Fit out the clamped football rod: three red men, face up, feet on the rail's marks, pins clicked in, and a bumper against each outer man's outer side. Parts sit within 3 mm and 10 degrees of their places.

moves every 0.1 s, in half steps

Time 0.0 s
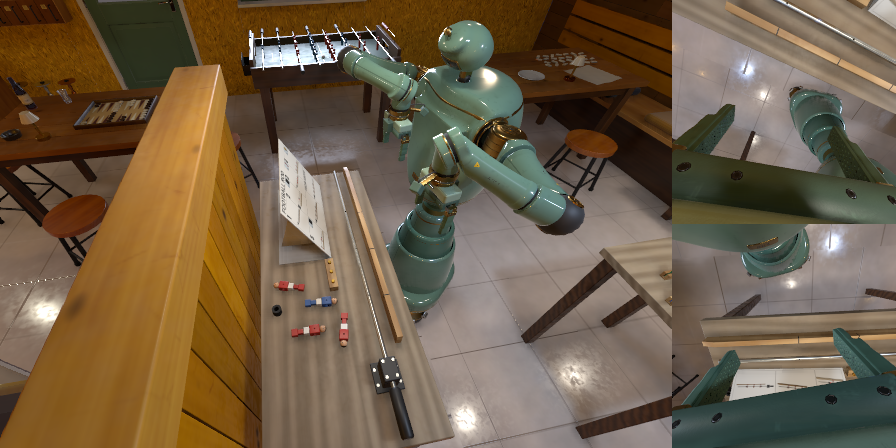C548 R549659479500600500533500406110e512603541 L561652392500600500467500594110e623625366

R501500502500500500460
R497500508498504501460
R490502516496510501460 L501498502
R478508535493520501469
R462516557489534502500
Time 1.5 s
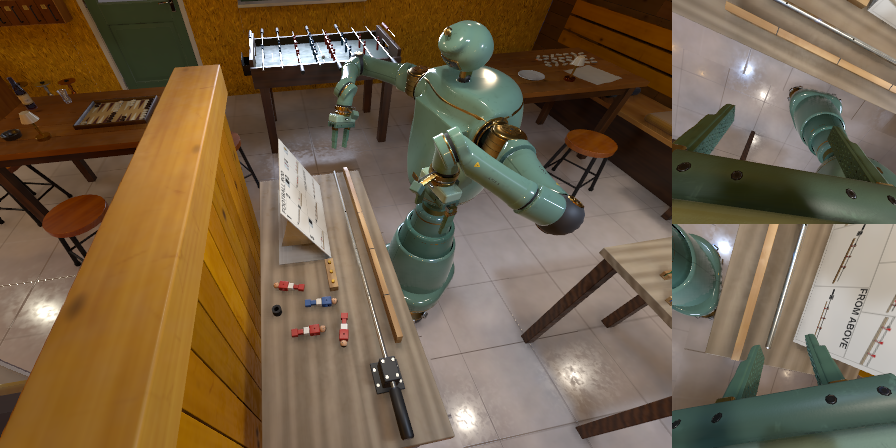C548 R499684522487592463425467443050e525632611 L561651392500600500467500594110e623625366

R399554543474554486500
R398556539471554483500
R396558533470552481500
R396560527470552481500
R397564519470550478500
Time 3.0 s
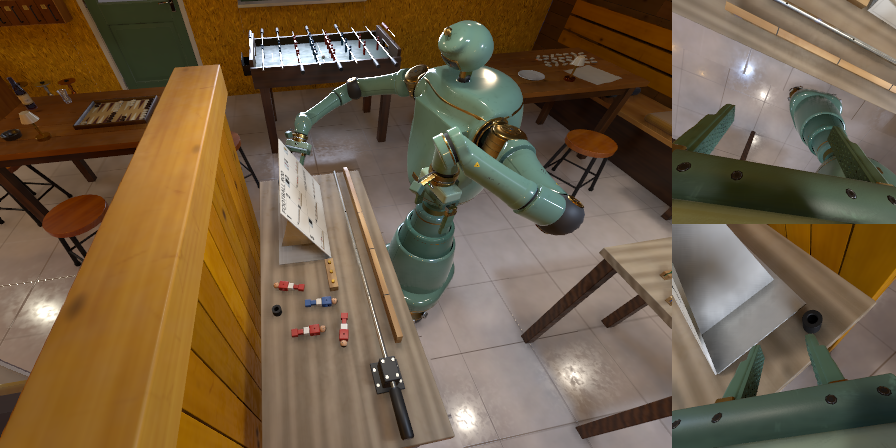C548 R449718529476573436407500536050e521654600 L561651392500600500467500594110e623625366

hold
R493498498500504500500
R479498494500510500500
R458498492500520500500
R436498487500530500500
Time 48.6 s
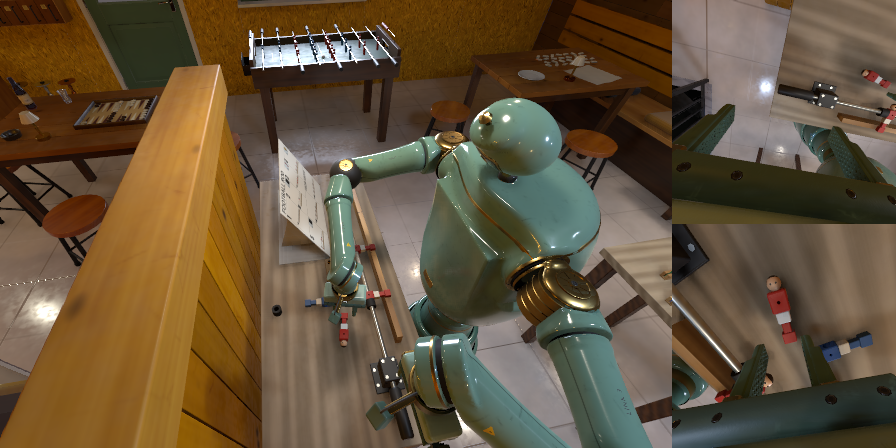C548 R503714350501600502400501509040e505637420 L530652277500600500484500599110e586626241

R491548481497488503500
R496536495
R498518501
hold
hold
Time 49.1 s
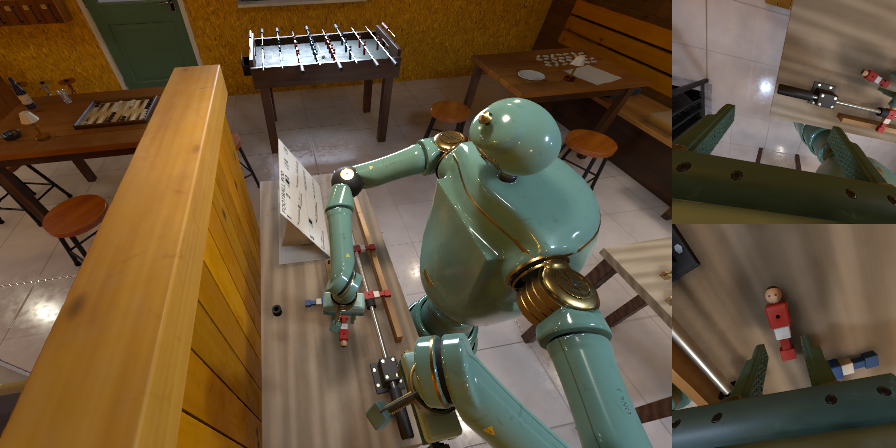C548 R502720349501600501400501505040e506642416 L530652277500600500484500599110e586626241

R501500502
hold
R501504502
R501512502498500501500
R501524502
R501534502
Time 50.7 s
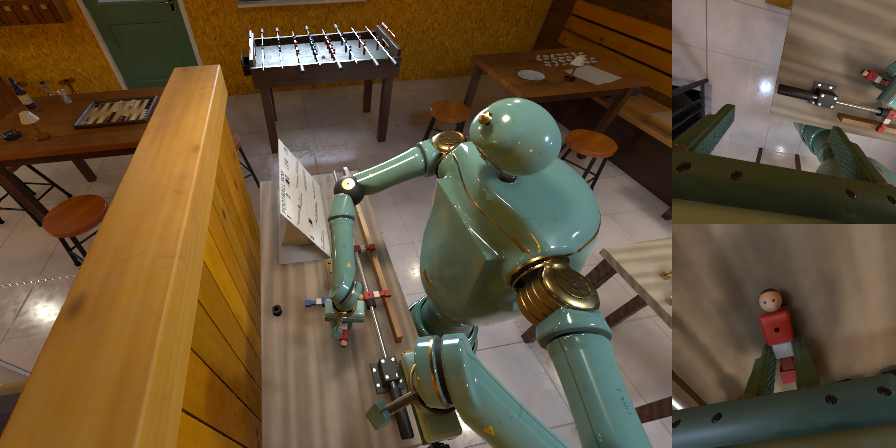C548 R503732349500600500400500505020e507649416 L530652277500600500484500599110e586626241

hold
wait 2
R500482500
R500458500
R501428502
R502406506502502499500
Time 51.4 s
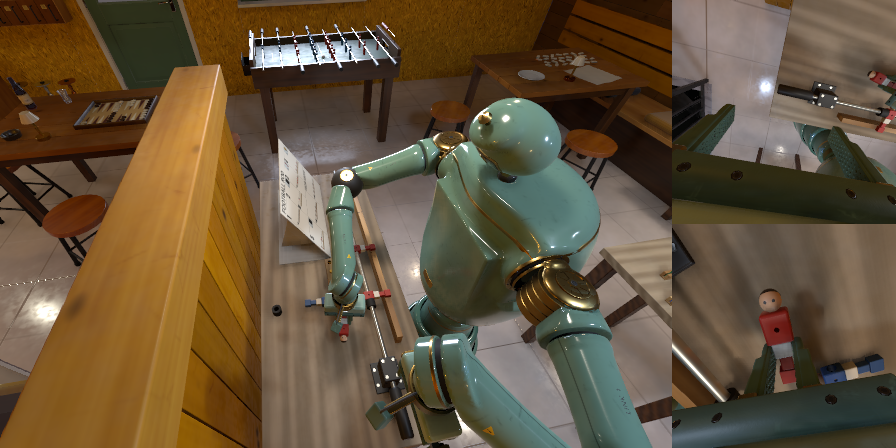C548 R502720349499600500400499506020e506643417 L530652277500600500484500599110e586626241

R501404523502504499500
R501418544502508499500
R501448574502516499500
R501476601502522499500
R501492622502526499500
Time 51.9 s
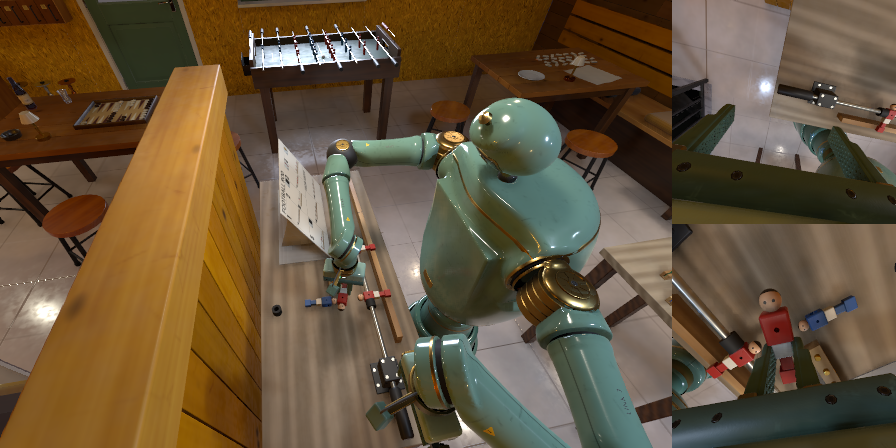C548 R503705368499600500402499519020e503631434 L530652277500600500484500599110e586626241

R501498635502528499500
R501500638502528499500
R501500638502528499500
R501500638502528499500
R501500638502530499500
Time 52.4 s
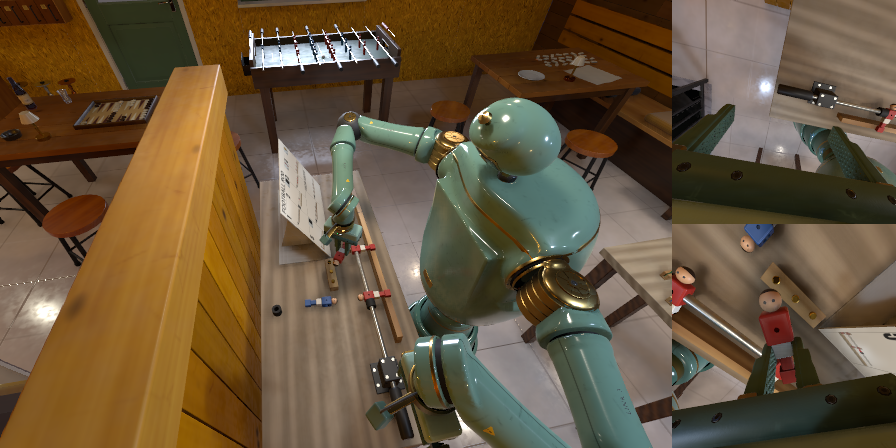C548 R503705406500600500411500545020e510629471 L530652277500600500484500599110e586626241

R502500639502530499500
R502500639502528499500
R501500638502528499500
R501500638502530499500
R501500638502530499500
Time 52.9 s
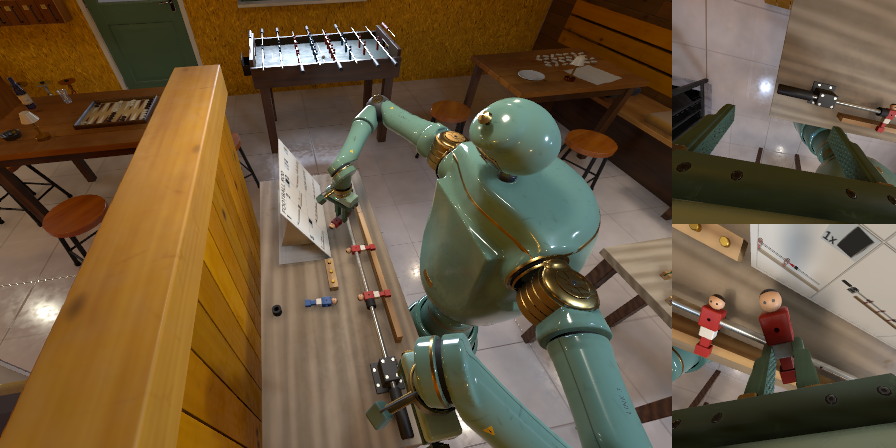C548 R503705443501600499426501568020e536630501 L530652277500600500484500599110e586626241

R501500638503528500500
R501500638504528499500
R501500640503528497500
R501500640502528499500
R501500638503530500500
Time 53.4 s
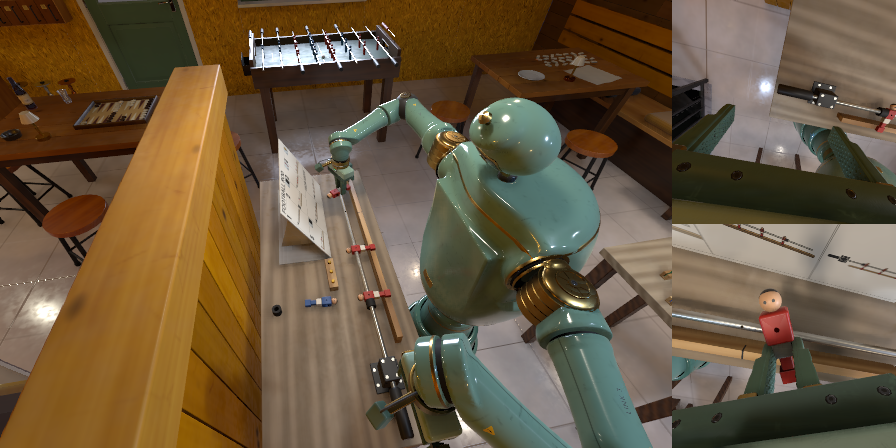C548 R503704481502600500447501585020e563633513 L530652277500600500484500599110e586626241

R501500638503530500500
R499500639503528500500
R501500640502528499500
R501500638502528499500
R501502629503528500500
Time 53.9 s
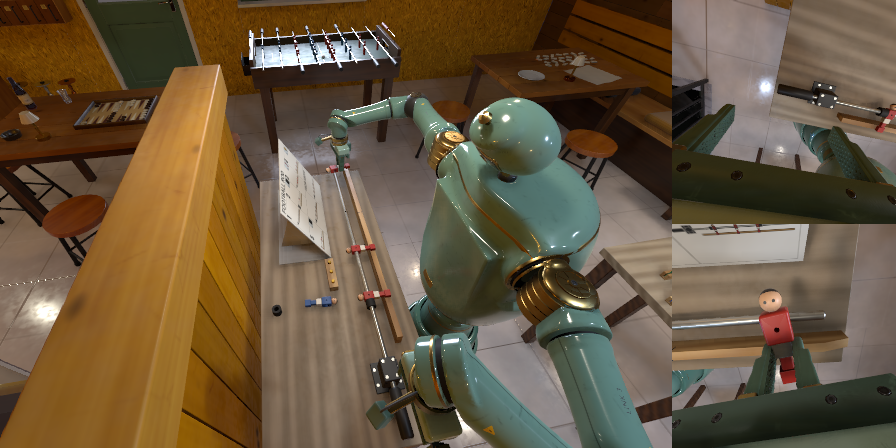C548 R503705518503600499472501596020e572634515 L530652277500600500484500599110e586626241

R501506616504524502500
R501522589503518500500
R502538560503512500500
R501548534503506500500
R501550513
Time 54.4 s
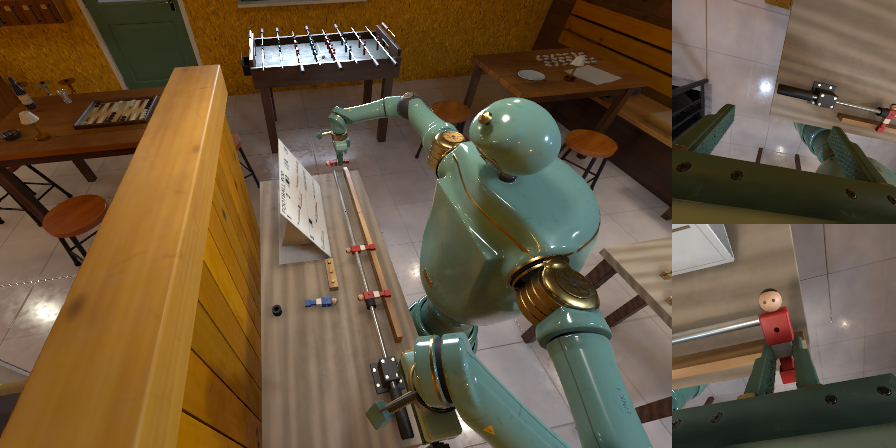C548 R503714536503600500484500599020e567634514 L530652277500600500484500599110e586626241

R501544504
R501532502
R501516502
R500504500
hold
hold
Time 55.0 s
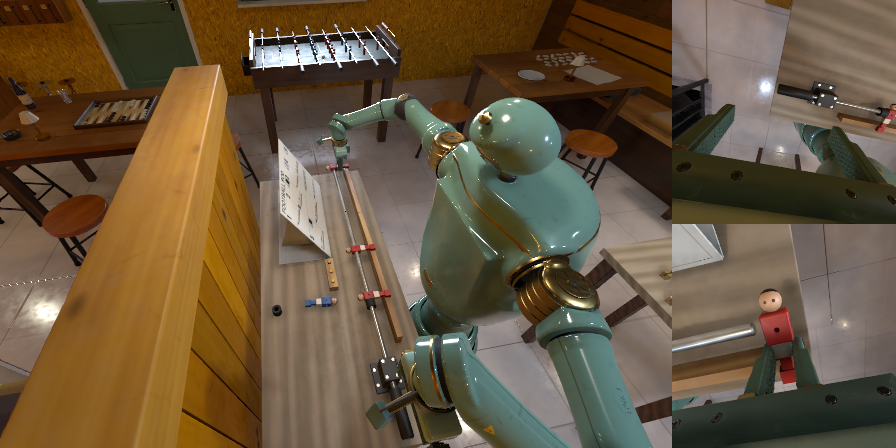C548 R503720536502600501484500599020e564635513 L530652277500600500484500599110e586626241

hold
R502500499500502500500
R502502496
R502504493
R501504492
R501502492
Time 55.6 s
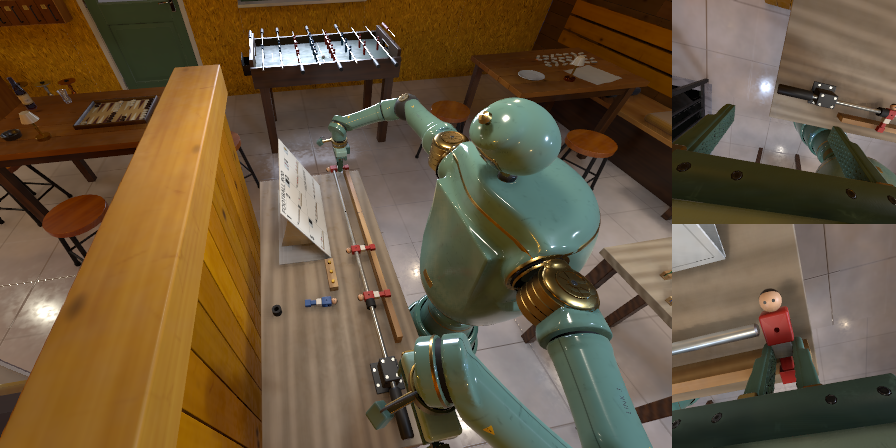C548 R503721535502600501485500599020e564635513 L530652277500600500484500599110e586626241

R502502490
R504500489
R502498490
R502498490
R504500489
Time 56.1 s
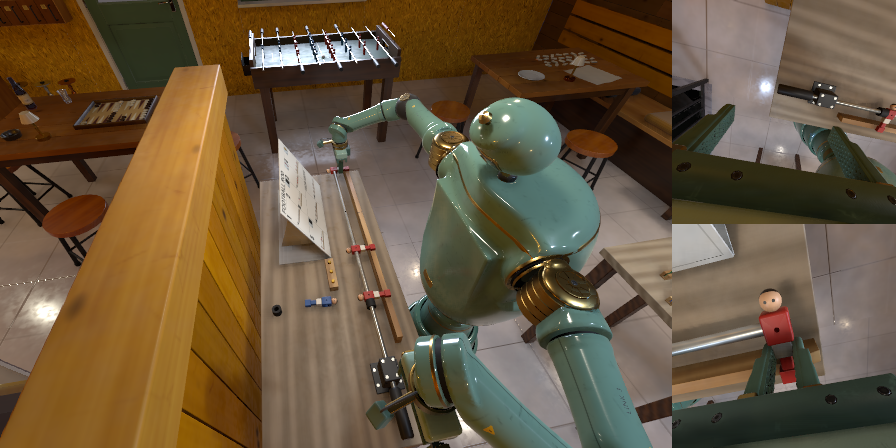C548 R504721532502600501485500599020e565635513 L530652277500600500484500599110e586626241

R504500489
R502500490
R502500493
R502500496
hold
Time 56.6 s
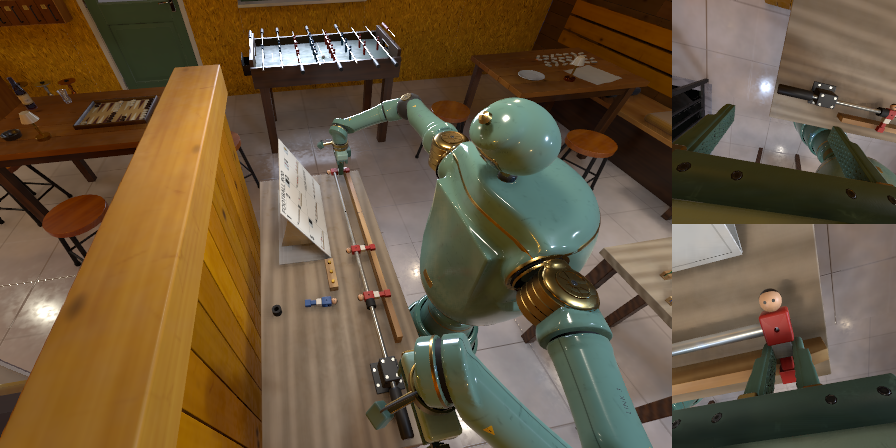C548 R504721530502600501485500599020e566634514 L530652277500600500484500599110e586626241

R502500499
hold
R502500499
R502500490
R504500480
R508500464
R509500447
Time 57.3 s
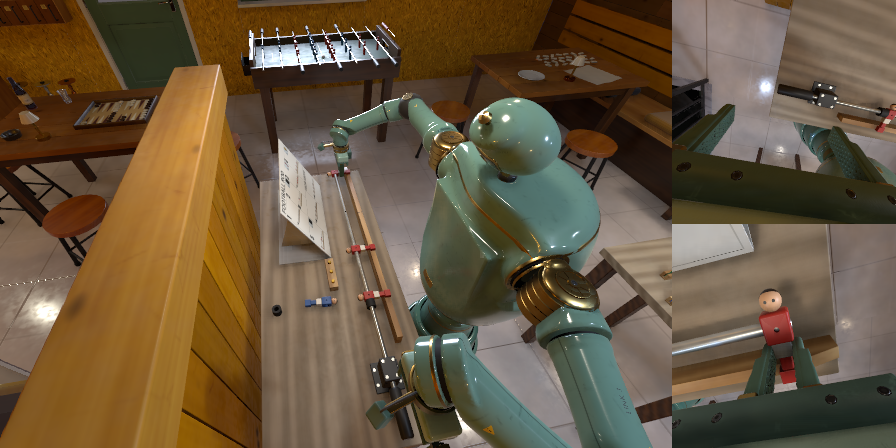C548 R505721526502600501485500599020e568634514 L530652277500600500484500599110e586626241

R513500427
R515500415
R517500408
R516500403
R516500403
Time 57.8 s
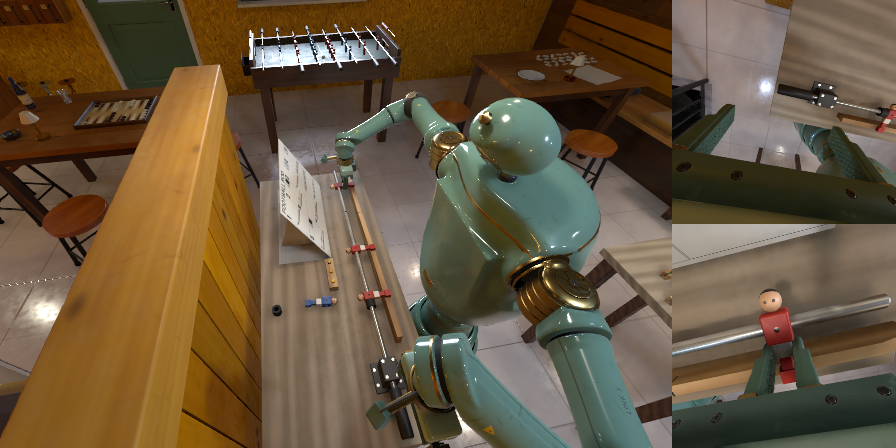C548 R509721502502600501485499599020e571634514 L530652277500600500484500599110e586626241

R516500406
R515500407
R514500410
R514500422
R511500440
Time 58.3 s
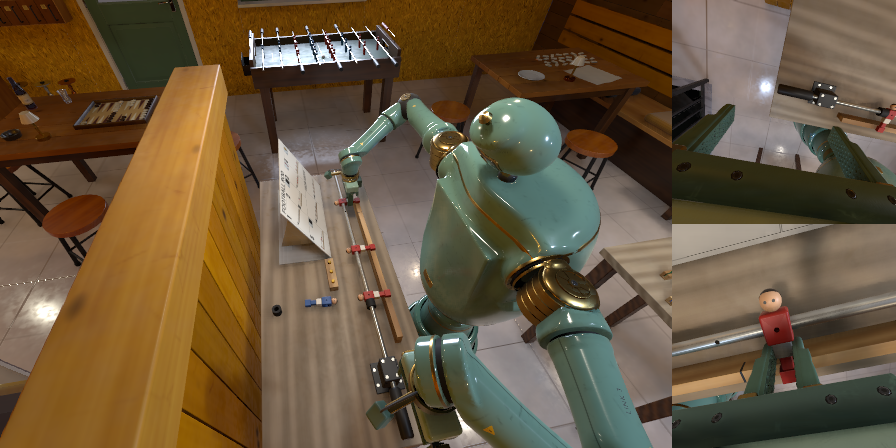C548 R512721477502600501485499599020e565634513 L530652277500600500484500599110e586626241

R507500459
R504500475
R502500487
hold
hold
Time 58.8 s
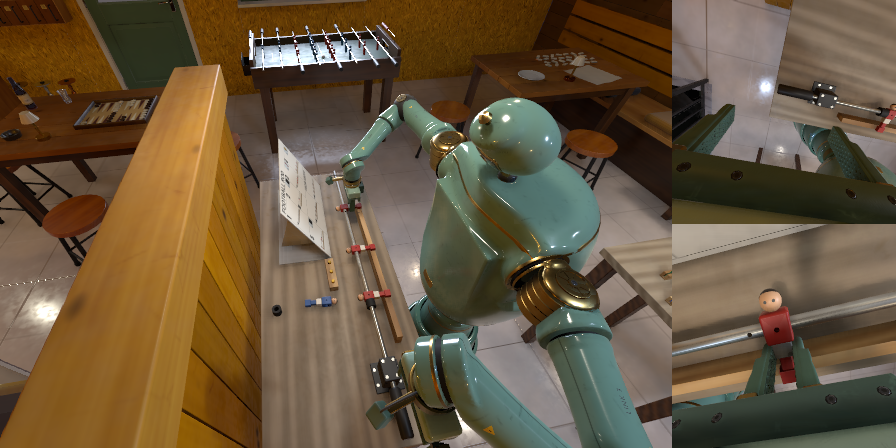C548 R514721470502600500485500599020e562635513 L530652277500600500484500599110e586626241

hold
R502500496
R502500487
R504500478
R506500471
R504500475
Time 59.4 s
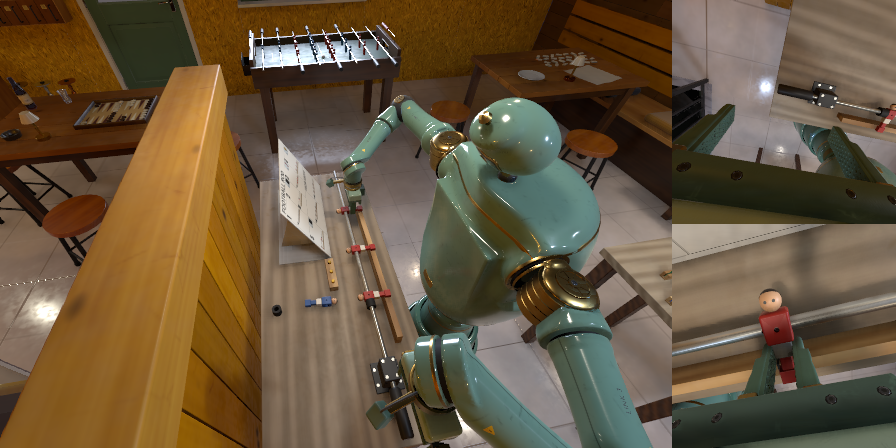C548 R514721466502600500485500599020e560635512 L530652277500600500484500599110e586626241

R504500483
R502500493
hold
hold
R500500500502500499516
hold
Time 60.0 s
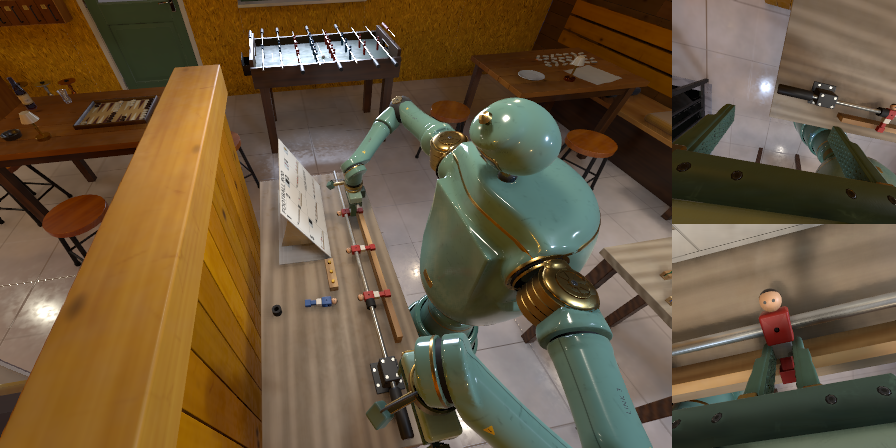C548 R515721464502600501485499599031e558636512 L530652277500600500484500599110e586626241

hold
hold
R502490499
R502472499
R500460494500494500496
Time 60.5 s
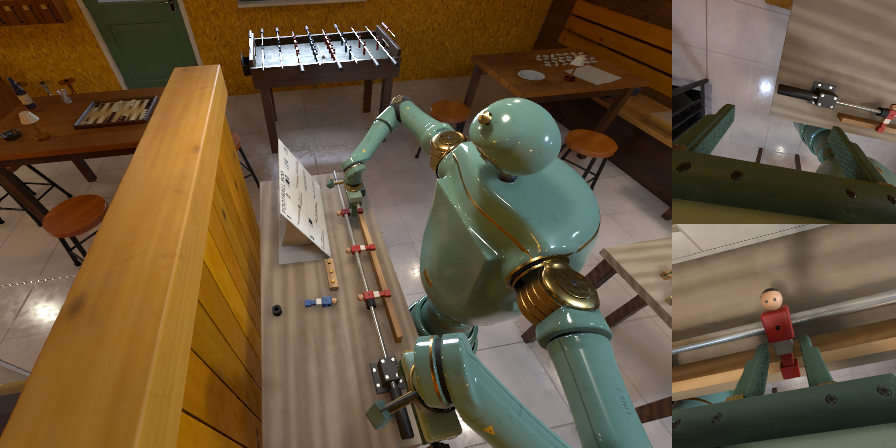C548 R515719463502600501485499599036e559635512 L530652277500600500484500599110e586626241

R498456483500486500500
R494464460500472500500
R489482433498452501500
R482498407497434500500
R475502386499418498500e386510443
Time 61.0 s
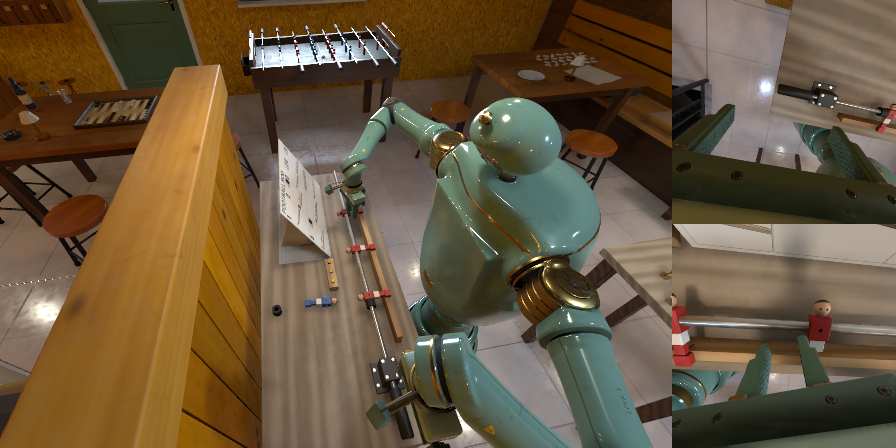C548 R512711449501600501450500587032e547636508 L530652277500600500484500599110e586626241

R467500377498410501500e379500425
R460498376498406501500
R454498381498408501500
R446500390498414501500
R445508410497424500500
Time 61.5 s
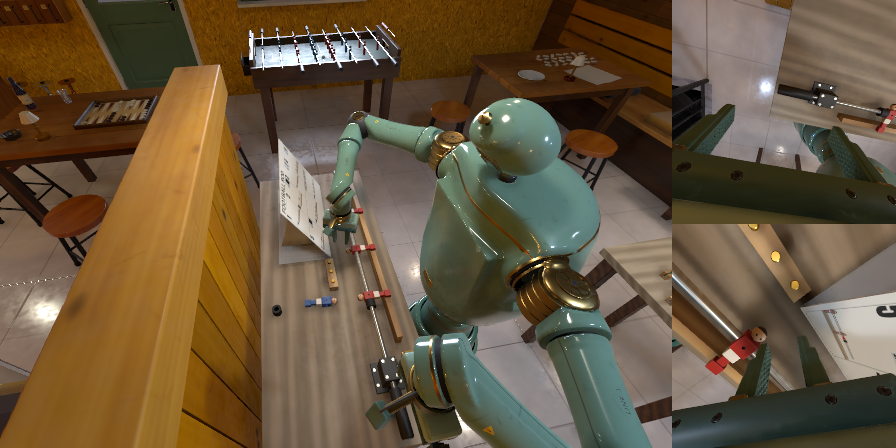C548 R500711416501600502401500517032e517636482 L530652277500600500484500599110e586626241

R447524440497440500500
R458534468498462501500
R477534489497482503500
R490524498497494503500
R497512503
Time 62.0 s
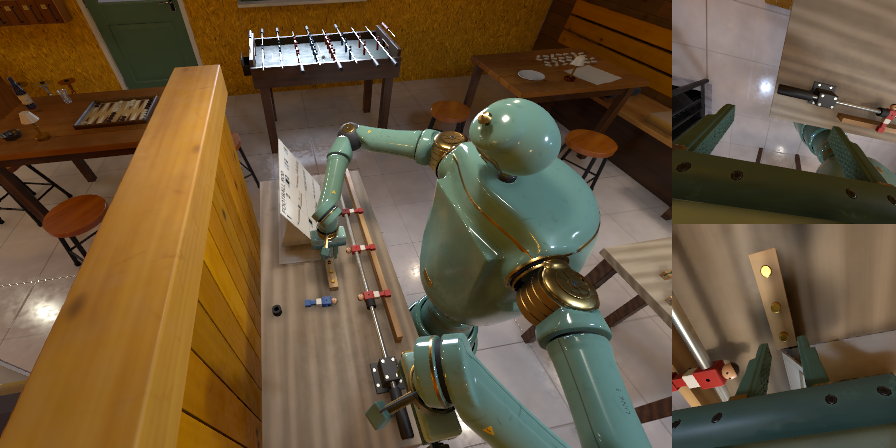C548 R491719407500600501401500484032e511639471 L530652277500600500484500599110e586626241

hold
hold
R501498502500500500500
R503502500500500500494
R502508499
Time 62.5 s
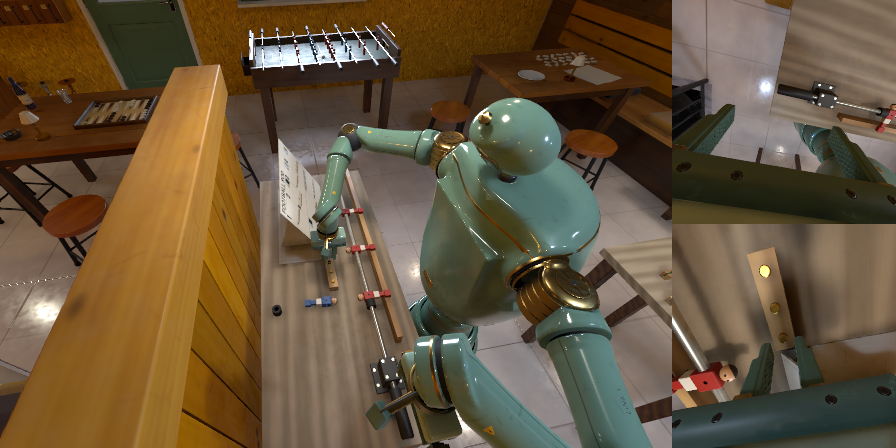C548 R491720407500600500401500484026e511639471 L530652277500600500484500599110e586626241

R502516499
R503526500
R503528500
R500520500
R500510500
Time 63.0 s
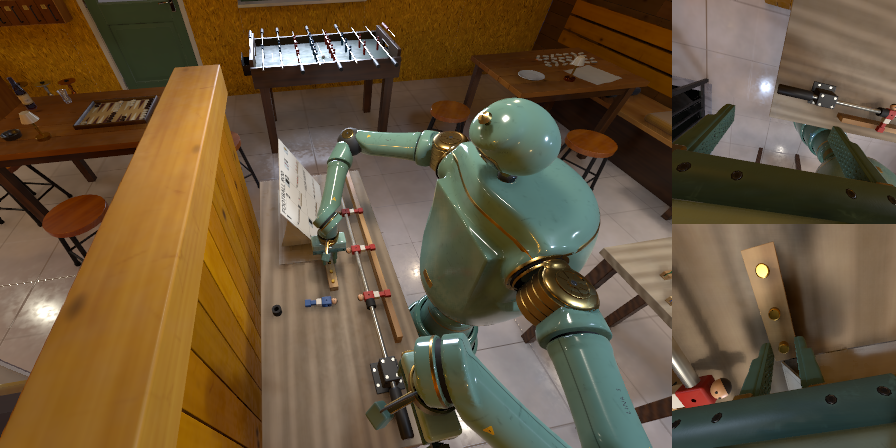C548 R491726407500600501401500484026e511643470 L530652277500600500484500599110e586626241

hold
hold
R500500500500500500474
hold
hold
hold
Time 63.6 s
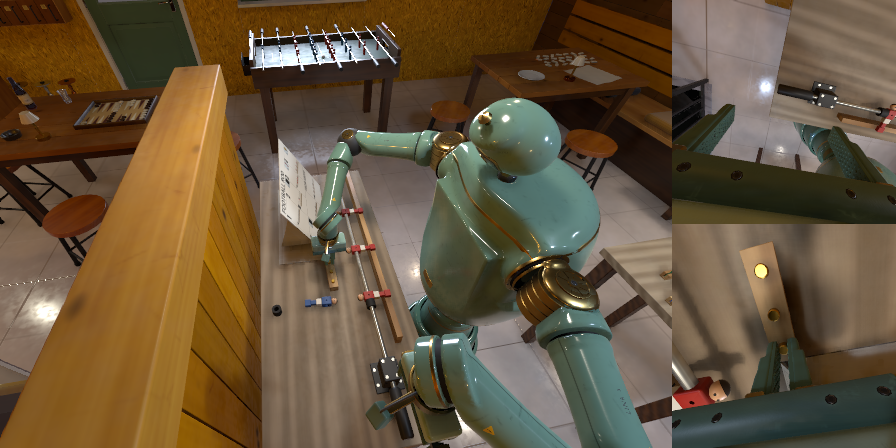C548 R491726407500600501401500484011e511643470 L530652277500600500484500599110e586626241

R503498500
hold
hold
hold
R500490500
R500480500
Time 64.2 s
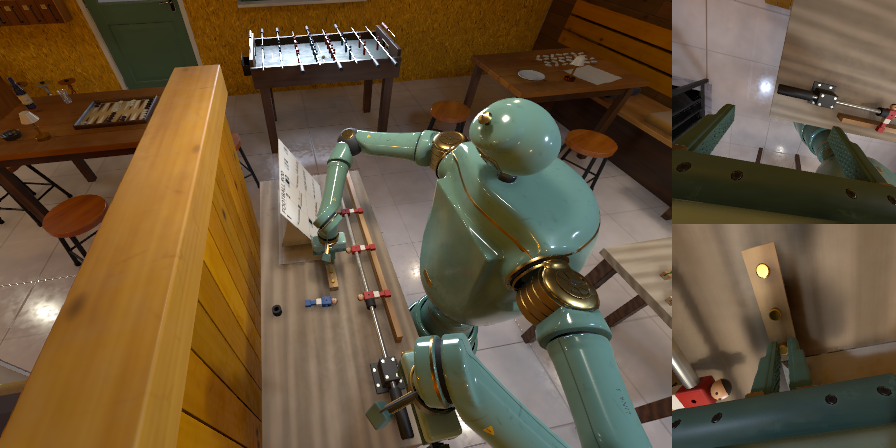C548 R491725406500600500401500484011e511642470 L530652277500600500484500599110e586626241

R500464500
R501450502
R501442502
R503442503
R505450514
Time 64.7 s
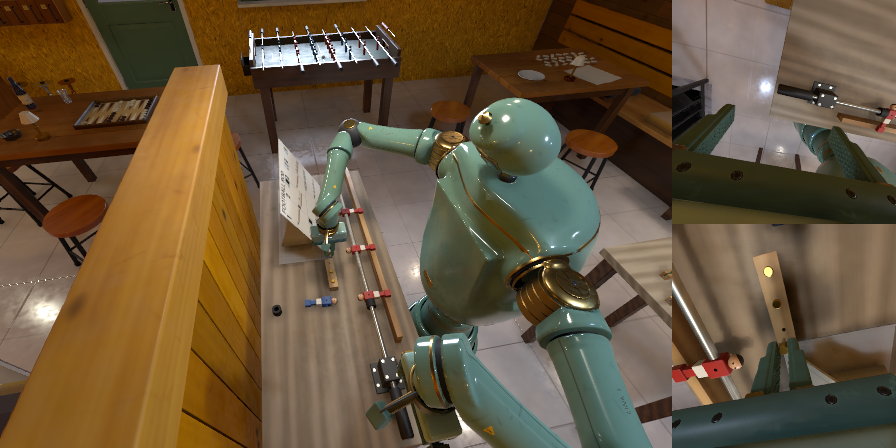C548 R491712407500600500401500484011e511635473 L530652277500600500484500599110e586626241

R511460530
R516476555
R522490577
R527496591
R528500598
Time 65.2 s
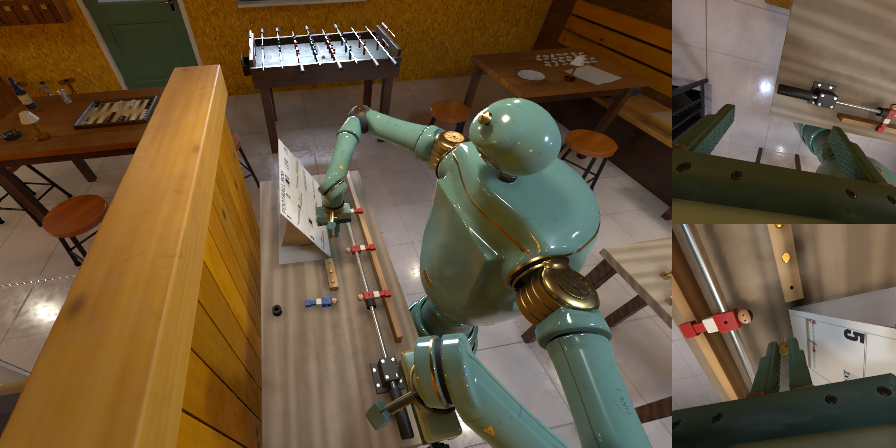C548 R496706423500600500401500484011e522631488 L530652277500600500484500599110e586626241

R529500600
R530500601
R529500602
R528500598
R526504587
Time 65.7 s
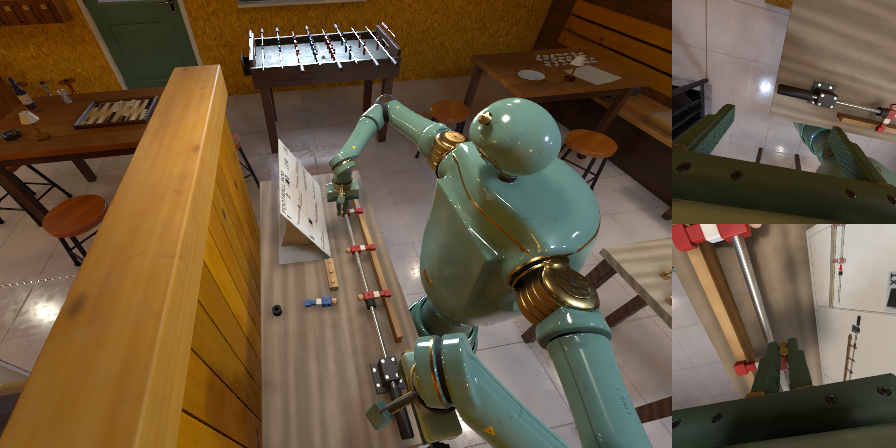C548 R504706451500600500401500484011e546632507 L530652277500600500484500599110e586626241

R519508571
R512514548
R507516526
R502510511
hold
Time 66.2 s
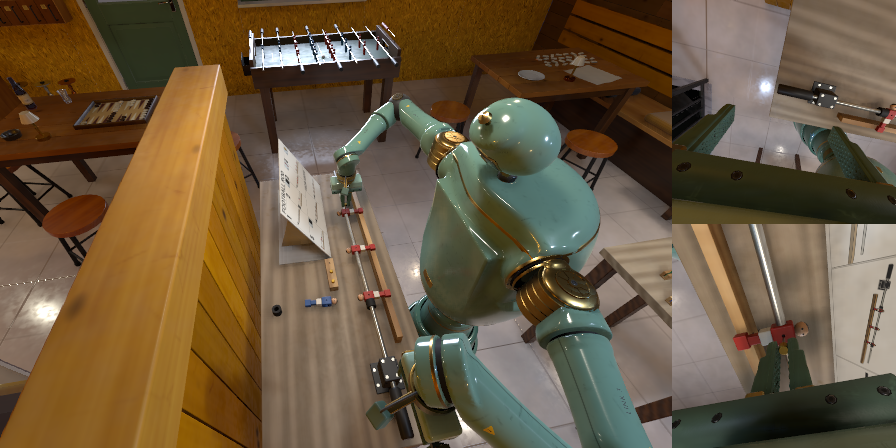C548 R507709463500600500401500484011e556633511 L530652277500600500484500599110e586626241

hold
hold
R502502499
R502504499
R502506499
R502506499
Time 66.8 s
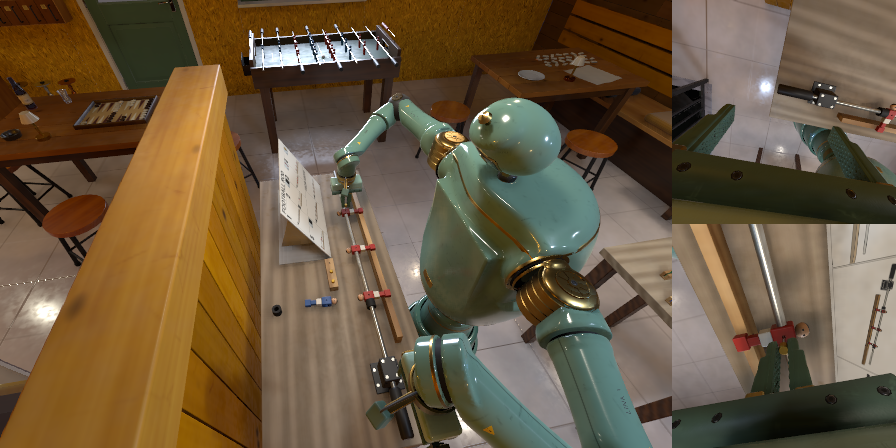C548 R507710462500600501401500484011e556633511 L530652277500600500484500599110e586626241

R500508500
R500510500
R500510500
R500508500
R500504500
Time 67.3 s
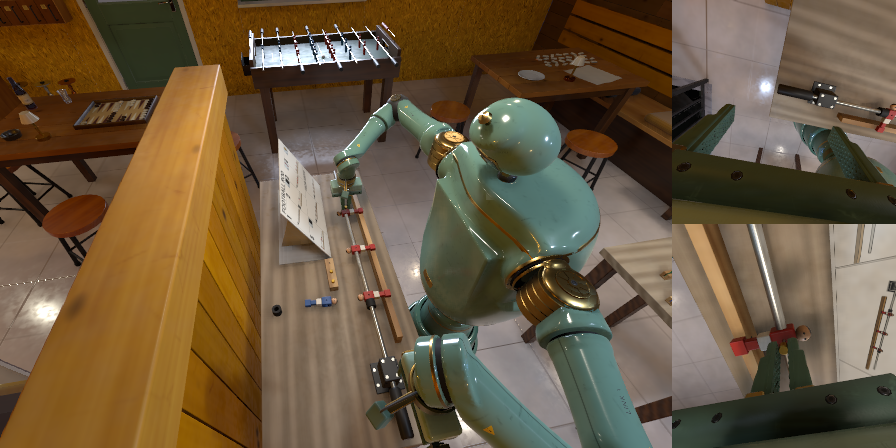C548 R507712462500600501401500484011e555634511 L530652277500600500484500599110e586626241

hold
hold
R500508500
R500514500
R500516500
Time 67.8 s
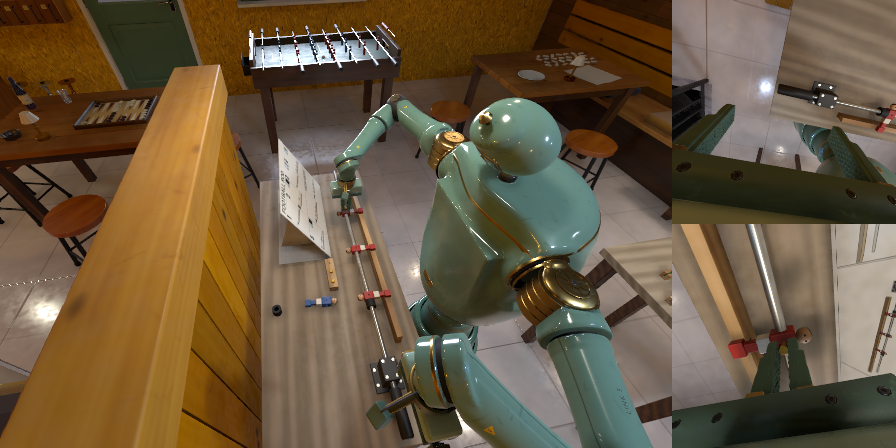C548 R507714462500600501401500485011e555634511 L530652277500600500484500599110e586626241

R500516500
R500518500
R500520500
R500516500
hold
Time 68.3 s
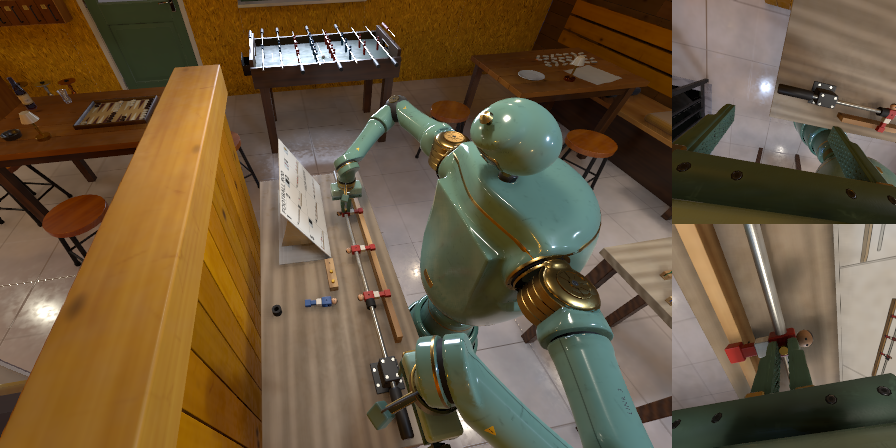C548 R507716462500600501401500484011e554634510 L530652277500600500484500599110e586626241

hold
R500510500
R500508500
R500504500
R500498500
R500496500
R500494500
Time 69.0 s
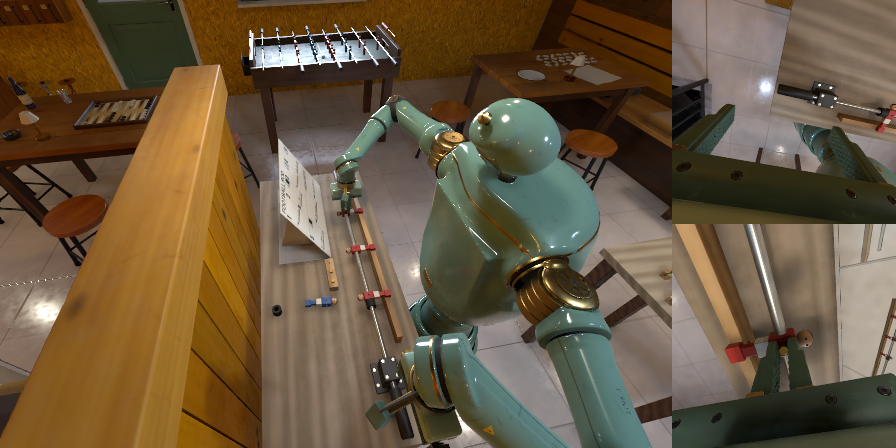C548 R507716462500600501401500484011e554634510 L530652277500600500484500599110e586626241

hold
hold
R502498499
hold
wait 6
R500500500500500500517
